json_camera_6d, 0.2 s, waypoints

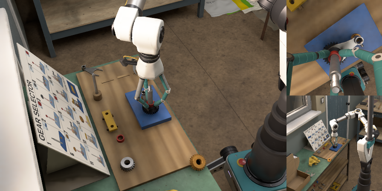R 24 24 1121, 2 67 74, 68 -55 48, 21, tips 0 -16 199, 15 9 199, -15 9 198. Base. Camera 911, -4 -68 -73
{"arm": {"position": [0.024, 0.024, 1.121], "rotation": [-0.730, -0.493, 0.474, 0.683, -0.550, 0.481], "gripper": 0.021, "thumb": [0.000, -0.016, 0.199], "index": [0.015, 0.009, 0.199], "middle": [-0.015, 0.009, 0.198]}, "base": [0.000, 0.000, 0.000]}

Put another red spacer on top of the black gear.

{"arm": {"position": [0.023, 0.024, 1.121], "rotation": [-0.730, -0.493, 0.474, 0.683, -0.549, 0.481], "gripper": 0.019, "thumb": [0.000, -0.017, 0.199], "index": [0.015, 0.010, 0.199], "middle": [-0.016, 0.009, 0.198]}, "base": [0.000, 0.000, 0.000]}
